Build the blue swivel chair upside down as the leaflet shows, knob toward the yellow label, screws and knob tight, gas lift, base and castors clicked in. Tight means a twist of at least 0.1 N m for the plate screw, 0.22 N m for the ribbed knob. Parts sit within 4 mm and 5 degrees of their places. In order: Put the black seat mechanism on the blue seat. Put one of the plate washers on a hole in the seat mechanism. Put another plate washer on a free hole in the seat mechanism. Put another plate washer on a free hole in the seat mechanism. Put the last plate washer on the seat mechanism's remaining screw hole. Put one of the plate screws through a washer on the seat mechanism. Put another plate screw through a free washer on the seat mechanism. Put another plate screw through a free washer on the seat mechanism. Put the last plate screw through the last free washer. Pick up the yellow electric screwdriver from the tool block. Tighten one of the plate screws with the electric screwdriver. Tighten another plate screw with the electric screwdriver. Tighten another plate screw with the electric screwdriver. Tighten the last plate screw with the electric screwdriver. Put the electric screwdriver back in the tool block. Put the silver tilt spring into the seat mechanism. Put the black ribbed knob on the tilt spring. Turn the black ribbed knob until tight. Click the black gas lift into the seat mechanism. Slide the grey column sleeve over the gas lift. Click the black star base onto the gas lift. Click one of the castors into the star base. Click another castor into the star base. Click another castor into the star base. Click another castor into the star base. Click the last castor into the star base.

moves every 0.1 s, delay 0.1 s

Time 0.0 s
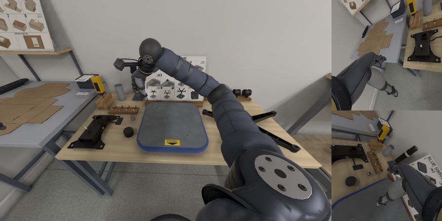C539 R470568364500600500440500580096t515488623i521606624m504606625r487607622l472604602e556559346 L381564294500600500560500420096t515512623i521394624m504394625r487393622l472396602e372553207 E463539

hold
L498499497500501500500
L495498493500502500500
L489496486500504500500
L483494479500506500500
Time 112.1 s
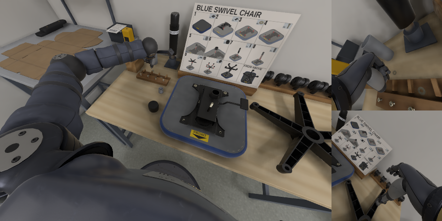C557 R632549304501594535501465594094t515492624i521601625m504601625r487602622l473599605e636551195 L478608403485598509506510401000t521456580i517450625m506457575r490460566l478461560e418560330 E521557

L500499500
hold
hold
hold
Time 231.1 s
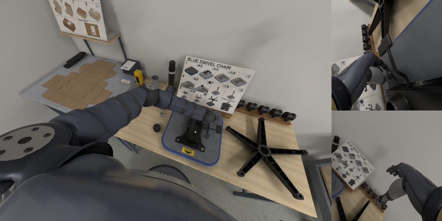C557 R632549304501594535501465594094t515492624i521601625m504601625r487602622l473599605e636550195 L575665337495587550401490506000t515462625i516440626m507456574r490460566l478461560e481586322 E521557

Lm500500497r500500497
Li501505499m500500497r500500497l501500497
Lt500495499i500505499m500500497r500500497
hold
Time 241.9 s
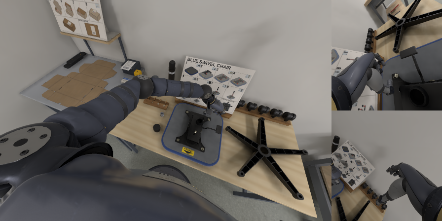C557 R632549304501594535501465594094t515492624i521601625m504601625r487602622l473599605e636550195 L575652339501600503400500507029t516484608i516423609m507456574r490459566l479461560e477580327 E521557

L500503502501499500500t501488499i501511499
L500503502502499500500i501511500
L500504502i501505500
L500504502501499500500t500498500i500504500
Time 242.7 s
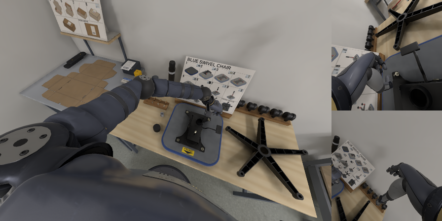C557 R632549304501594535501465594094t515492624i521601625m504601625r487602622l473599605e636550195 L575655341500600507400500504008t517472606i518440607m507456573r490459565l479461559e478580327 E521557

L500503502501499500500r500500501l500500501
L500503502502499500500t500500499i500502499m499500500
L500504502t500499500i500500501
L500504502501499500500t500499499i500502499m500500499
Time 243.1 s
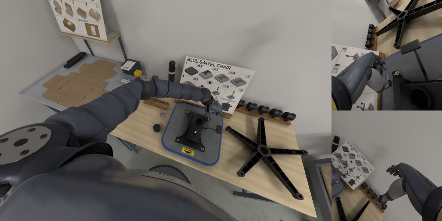C557 R632549304501594535501465594094t515492624i521601625m504601625r487602622l473599605e636550195 L575657342500600509400500503005t517468606i518440607m506456574r490459566l478461560e479580326 E521557

L500504502501499500500t501496499i501503499m500500497r500500497l501500497
L500504501t501500500i500499500m500500501r500501500l501500500
L500504500501500500500t500501501m500500501r500500501
L500504500
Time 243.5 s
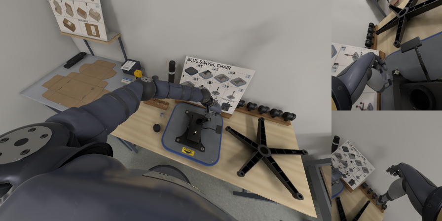C557 R632549304501594535501465594094t515492624i521601625m504601625r487602622l473599605e636550195 L575659343500600510400500502002t518466606i519440607m506457573r490460565l479461559e479581326 E521557

L500504500
L500504500
L500504500
L500504500
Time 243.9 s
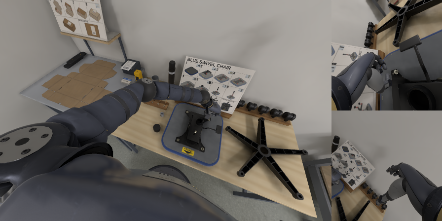C557 R632549304501594535501465594094t515492624i521601625m504601625r487602622l473599605e636550195 L575661343500599510400500502004t517467606i518439608m506457574r490460566l479461560e480582325 E521557

L500504500
L500504500
L500504500
L499504500
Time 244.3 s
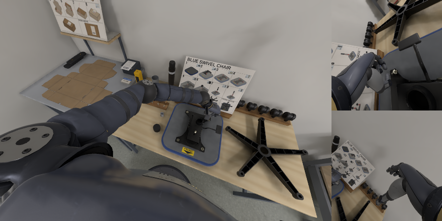C557 R632549304501594535501465594094t515492624i521601625m504601625r487602622l473599605e636550195 L576663343500599510400500502004t517467606i518439608m506457574r490460566l479461560e480583324 E521557

L499504500
L500504500
L500503500
L500502500
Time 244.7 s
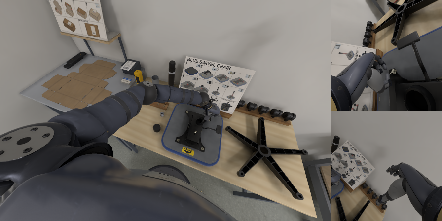C557 R632549304501594535501465594094t515492624i521601625m504601625r487602622l473599605e636550195 L575664343500599510400500502004t517467606i518439608m506457574r490460566l479461560e481584324 E521557

hold
L500501500
hold
hold
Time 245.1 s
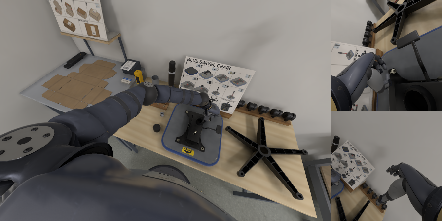C557 R632549304501594535501465594094t515492624i521601625m504601625r487602622l473599605e636550195 L575665343500599510400500502004t517467606i518439608m506457574r490460566l479461560e481585323 E521557

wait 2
L500501501498501502500
L500504500495502504500
L501507499493503506500
L501509499494503506500
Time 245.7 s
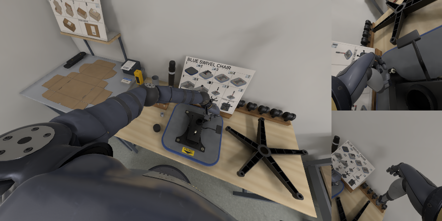C557 R632549304501594535501465594094t515492624i521601625m504601625r487602622l473599605e636550195 L576666343497600507400497503004t517467606i518439608m506457574r490460566l479461560e483586322 E521557

L500508499496502503500
L499508500
L499505501
L500503500
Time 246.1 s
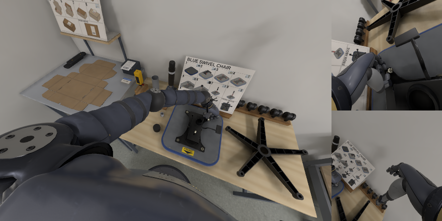C557 R632549304501594535501465594094t515492624i521601625m504601625r487602622l473599605e636550195 L575669343492600500401492507004t517467606i518439608m506457574r490460566l479461560e489588317 E521557

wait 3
L499502500
Li499499501
hold
Lt500499500i499499502
hold
hold
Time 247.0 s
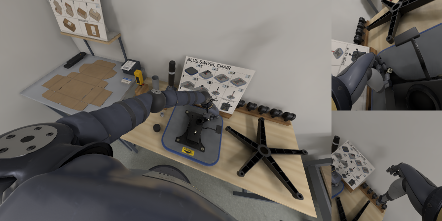C557 R632549304501594535501465594094t515492624i521601625m504601625r487602622l473599605e636550195 L576670343492600501401492507003t517467606i518440607m506457574r490460566l479461560e489589317 E521557

Lt500496500i500503501
Lt500496500i500505501
hold
Lt500498500i501505500
Li501505500
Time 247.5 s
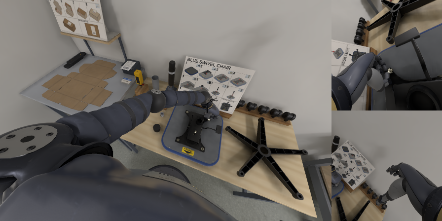C557 R632549304501594535501465594094t515492624i521601625m504601625r487602622l473599605e636550195 L576670343492600501401492507000t517463606i518444608m506457574r490460566l479461560e489589317 E521557

Lt500498500i501505500
Lt500501500i500500501
Lt501498498i500501499m500500499r500500499l500500499
Lt501497497i500502498m500500497r500500497l500500497
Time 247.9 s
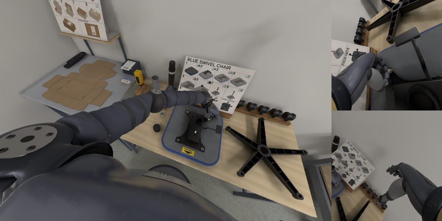C557 R632549304501594535501465594094t515492624i521601625m504601625r487602622l473599605e636550195 L576670343492600501401492507000t517462607i519448608m506457574r490460566l479461560e489589317 E521557

Lt500496498i500504499
Li500503499m500500497r500500497l501500497
Lm500500497r500500497l501499498
Lm500500497r500500497l500500498
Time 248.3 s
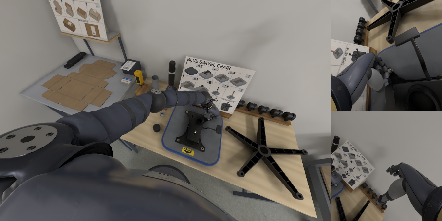C557 R632549304501594535501465594094t515492624i521601625m504601625r487602622l473599605e636550195 L576670343492600501401492507000t517462606i519448607m506457571r490460563l479461557e489589317 E521557

Lm500500497r500500497l500500498
L499501500
L499500500m500500497r500499498l500499498
L499498500
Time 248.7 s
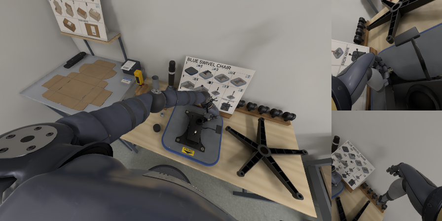C557 R632549304501594535501465594094t515492624i521601625m504601625r487602622l473599605e636550195 L576670343492600501401492507000t517462606i519448607m507456567r491460560l479461554e489589317 E521557

L499496500
L500494500m500499499r499499499l500499499
L500493501t500498499i500501500m500499501r499499500l500499500
L500492500i500501500m500500502r500500501l500500501
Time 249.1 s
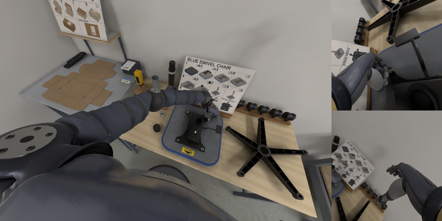C557 R632549304501594535501465594094t515492624i521601625m504601625r487602622l473599605e636550195 L575668343492600501401492507000t517461606i519449607m507456565r490459558l479459552e488588318 E521557

L500491500
L500492500t501498499i501502499r500500501
L500495500t501497499i501503499r500499500
L500497500m500499499r500499499
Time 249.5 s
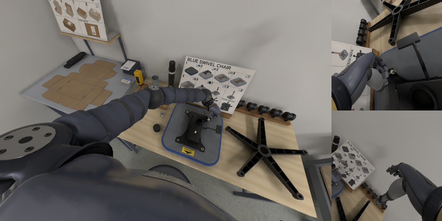C557 R632549304501594535501465594094t515492624i521601625m504601625r487602622l473599605e636550195 L575665343492600501401492507000t517461606i519449607m507456567r490459559l478459553e487586320 E521557

Ll500500499
Lt500496498i500503498m500500498r500500499
Lt500498499i499502499m500501500
Li500502499m500501501r500500501l501500501
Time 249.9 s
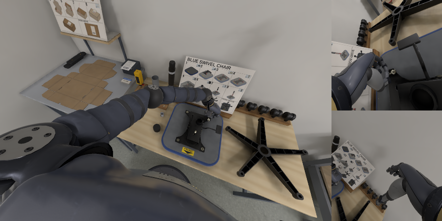C557 R632549304501594535501465594094t515492624i521601625m504601625r487602622l473599605e636550195 L575664343492600501401492507000t517460606i520449607m507455565r490458558l478459553e487586320 E521557

Lm500500502r500501502
Ll501500502
Li500501499
Lt500499499m500500501
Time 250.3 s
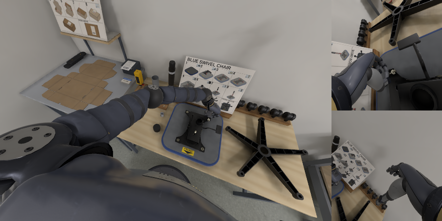C557 R632549304501594535501465594094t515492624i521601625m504601625r487602622l473599605e636550195 L575664343492600501401492507000t517460606i519449607m507456567r490459560l479459554e487586320 E521557

L499500498500501500500t501501500i500498500m500500502r500500502l500500501
L499500497500503499500t500506500i499492500m500502504r499500503l500500502
L498501496500505498500t500508502i498489501m500501504r499500504l500500503
L498501495500506497500t500507501m500501504r500500502l500500502
L498501494500507497500t500504500i499495500r500500502l500500502
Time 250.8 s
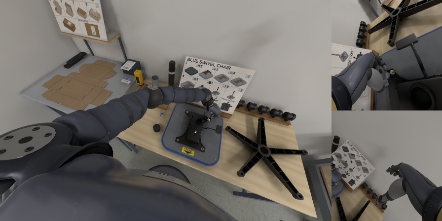C557 R632549304501594535501465594094t515492624i521601625m504601625r487602622l473599605e636550195 L575664342493600501401493511001t517465606i518442608m507457571r490459563l479460557e486586320 E521557

L499501493499507497500m500499502
L499503495499505497500l500501501
L499505497499504498500r500501501
L499506498i500501500
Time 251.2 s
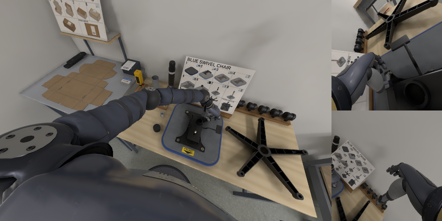C557 R632549304501594535501465594094t515492624i521601625m504601625r487602622l473599605e636550195 L575665339498600501402498520007t517469606i518437608m507457574r490459565l478460559e484589320 E521557

L499507498l501501501
L499506500
L500504500
L501503500
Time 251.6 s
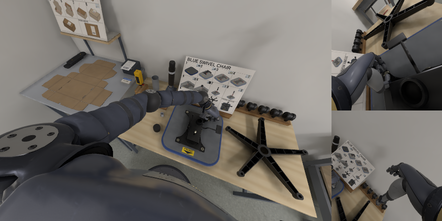C557 R632549304501594535501465594094t515492624i521601625m504601625r487602622l473599605e636550195 L574668339499600500402499522007t517469606i518437608m507457574r490460566l479461560e484591318 E521557

L500502500
L500501500
hold
hold
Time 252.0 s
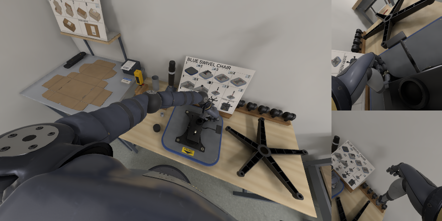C557 R632549304501594535501465594094t515492624i521601625m504601625r487602622l473599605e636550195 L575669339499600500402499522007t517469606i518437608m507457574r490460566l479461560e485591318 E521557

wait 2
Lt500495500i500505500
hold
Li501505500
Lt500498500i501505500
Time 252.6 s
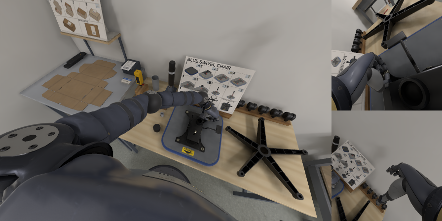C557 R632549304501594535501465594094t515492624i521601625m504601625r487602622l473599605e636550195 L575669339499600500402499522001t517465606i518442608m507457574r490460566l479461560e485591318 E521557

Li501505500
Li500501500
Lt500500498i500502498l500500499
Lt501498497i501503497m500500497r500500497l500500498
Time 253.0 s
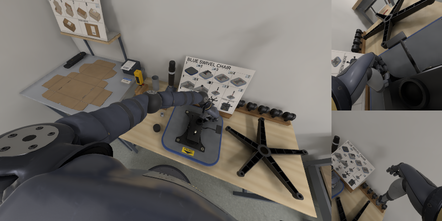C557 R632549304501594535501465594094t515492624i521601625m504601625r487602622l473599605e636550195 L575669339499600500402499522000t517465607i519444608m507457574r490460566l479461560e485591318 E521557

Lt500499499i500502499l501500497
Lt500498500i500502500m500500497r500500497
Lm500500497r500499498l500499498
Lt500497499r500499498
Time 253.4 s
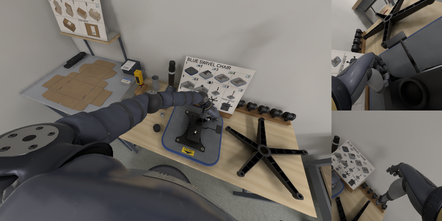C557 R632549304501594535501465594094t515492624i521601625m504601625r487602622l473599605e636550195 L575669339499600500402499522000t517465606i519445608m507456570r490460563l479461557e485591318 E521557

Li501503499l500499499
hold
L500500500498500500500
L500500500496500501500
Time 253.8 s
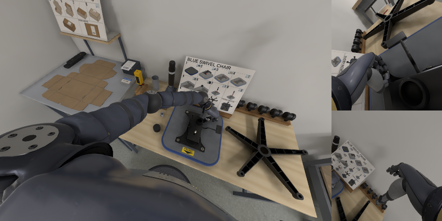C557 R632549304501594535501465594094t515492624i521601625m504601625r487602622l473599605e636550195 L575669339499600500402499522000t517465606i519445608m507456569r490459561l479460555e485591318 E521557

L500500500495500501500
L500499501495500502500
L500499501494500502500
L500499502493500501500
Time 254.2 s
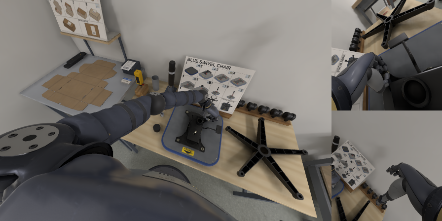C557 R632549304501594535501465594094t515492624i521601625m504601625r487602622l473599605e636550195 L575669339497600492402498522000t517465606i519445608m507456569r490459561l479460555e489591315 E521557

L500499501493500501500
L500499500495500501500
L500499500497500501500
hold
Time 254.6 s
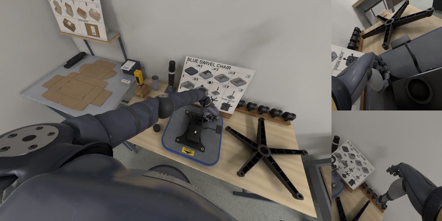C557 R632549304501594535501465594094t515492624i521601625m504601625r487602622l473599605e636550195 L574668339495598483402499522000t517465606i519445609m507456569r490459561l479460555e498589310 E521557

L500499499
L499500500499500501500
Re500501500 L498500500e505498497
Le506496495
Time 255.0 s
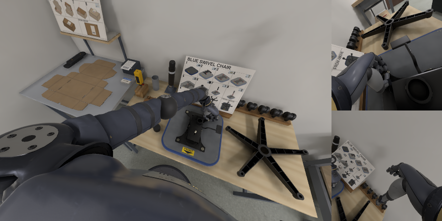C557 R632548304501594535501465594094t515492624i521601625m504601625r487602622l473599605e636550195 L574668338495598482402499522000t517465606i519445608m507456569r490459561l479460555e501587309 E521557

L500499499
hold
hold
hold
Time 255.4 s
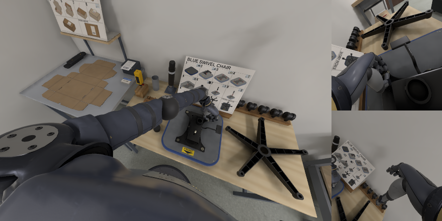C557 R632549304501594535501465594094t515492624i521601625m504601625r487602622l473599605e636550195 L574668338494598482402499522000t517465606i519445608m507456569r490459561l479460555e502587308 E521557

L500499501501500500500e484505509
L499499498503500499500e470511519
L497499497503500499500e471509517
L498499497503500498500e480506512
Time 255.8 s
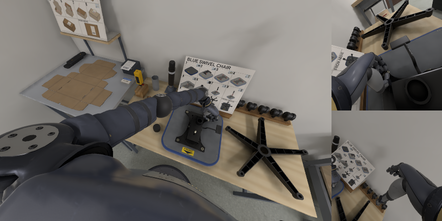C557 R632549304501594535501465594094t515492624i521601625m504601625r487602622l473599605e636550195 L574668338495599484403498522000t517465606i519445608m507456569r490459561l479460555e496589312 E521557

L500498499503500498500t502497499i500503498
L500498499504500498500
L501498500504499498500
L501498499504499499500
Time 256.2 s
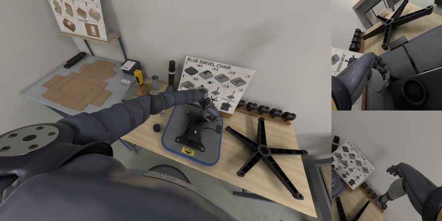C557 R632549304501594535501465594094t515492624i521601625m504601625r487602622l473599605e636550195 L574667338497599490402500522000t518465607i519445608m507456569r490459561l479460555e488591316 E521557

L503497500504497499500
L505497500504496499500
L506498500504494499500
L508498500504492499500
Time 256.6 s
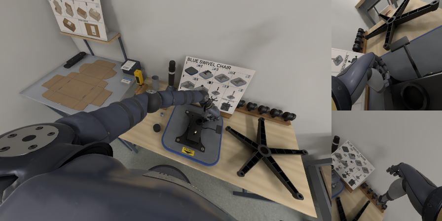C557 R632549304501594535501465594094t515492624i521601625m504601625r487602622l473599605e636550195 L576666338499600496401500517000t519465607i519445608m507456569r490459561l479460555e485591318 E521557

L508498500503490499500
L507498500502487499500
L506499500501484500500
L506499500500483500500e500500500
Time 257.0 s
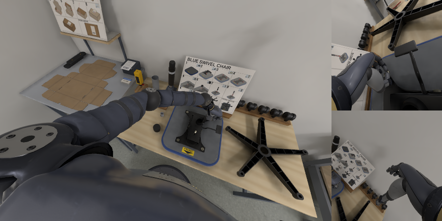C557 R632549304501594535501465594094t515492624i521601625m504601625r487602622l473599605e636550195 L579666338500600500400500500000t519465607i519445608m507456569r490459561l479460555e484589319 E521557

L507498500500482499500e499507497
L505499500500481499500e498508496
L503500500500481500500
L501500501500481500500
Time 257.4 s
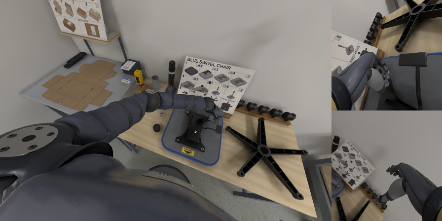C557 R632549304501594535501465594094t515492624i521601625m504601625r487602622l473599605e636550195 L582665338501600500404501473000t519465607i519445608m507456569r490459561l479460555e483591319 E521557

L500501500500481500500
L500500501500481499500
L499500501500481499500t499497499
L498501500500481500500
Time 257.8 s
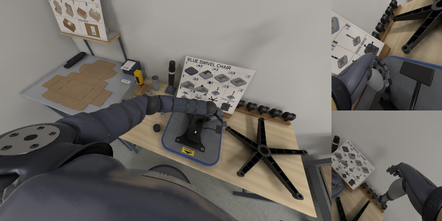C557 R632549304501594535501465594094t515492624i521601625m504601625r487602622l473599605e636550195 L582666338502600500415501447000t519465607i519445608m507456569r490459561l479460555e484593317 E521557

L498501500500481500500
L499500501499481499500
L498501502499481499500e506503494
L497502502499482499500e507499497
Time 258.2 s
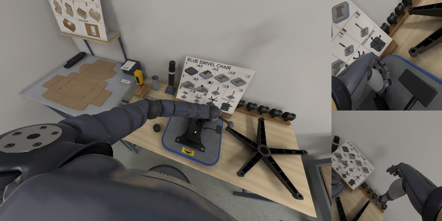C557 R632549304501594535501465594094t515492624i521601625m504601625r487602622l473599605e636550195 L581666339503600499434501425000t517465607i519445608m507456569r490459561l479460555e485597314 E521557

L498501502500484499500
L498501501500486499500
L498501501499490499500
L498501501499494499500
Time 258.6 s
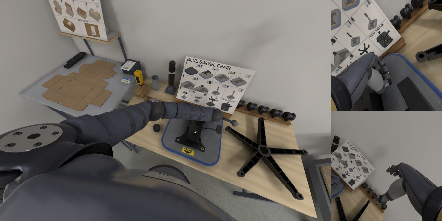C557 R632549304501594535501465594094t515492624i521601625m504601625r487602622l473599605e636550195 L580666339505600499453502412000t517465607i519445608m507456569r490459561l479460555e487597312 E521557

L499500500500497500500
hold
hold
hold
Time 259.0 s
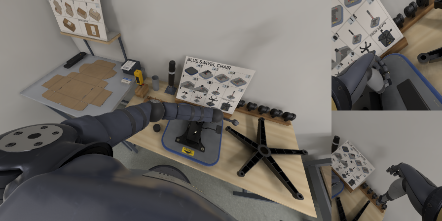C557 R632549304501594535501465594094t515492624i521601625m504601625r487602622l473599605e636550195 L580667340505600499456501410000t517465607i519445608m507456569r490459561l479460555e488598311 E521557

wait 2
L500501501
L500501501499500500500
L499501501
L499501502499500499500
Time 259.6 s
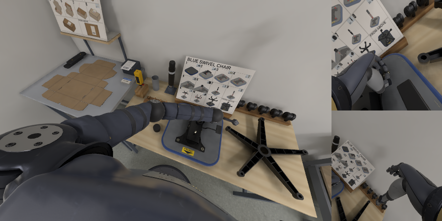C557 R632549304501594535501465594094t515492624i521601625m504601625r487602622l473599605e636550195 L580667340505600498456501410000t517465607i519445608m507456569r490459561l479460555e488597311 E521557

L498502502498500499500
L498502502498500498500
L498501502498500496500
L498500501497500494500
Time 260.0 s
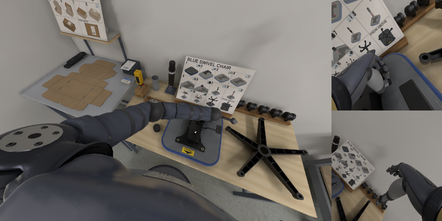C557 R632549304501594535501465594094t515492624i521601625m504601625r487602622l473599605e636550195 L579668341508600496456500410000t517465607i519445608m507456569r490459561l479460555e487598311 E521557

L497500501496500492500
L497500501495500490500e483504506
L497499501494500488500
L498499501494500487500
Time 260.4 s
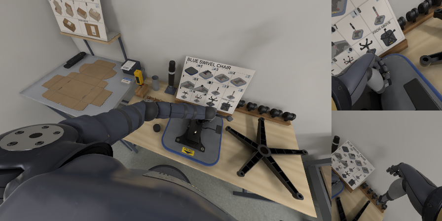C557 R632549304501594535501465594094t515492624i521601625m504601625r487602622l473599605e636550195 L579668341520597490456500410000t517465607i519445608m507456569r490459561l479460555e481600313 E521557

L497500501493500486500
L497499502493500486500
L496499502493499486500
L498499501495500489500
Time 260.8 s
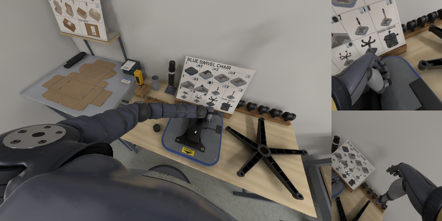C557 R632549304501594535501465594094t515492624i521601625m504601625r487602622l473599605e636550195 L579667341540590481456500410000t517465607i519445608m507456569r490459561l479460555e472603314 E521557

L498501500497500493500
hold
L500500500499500499500
hold
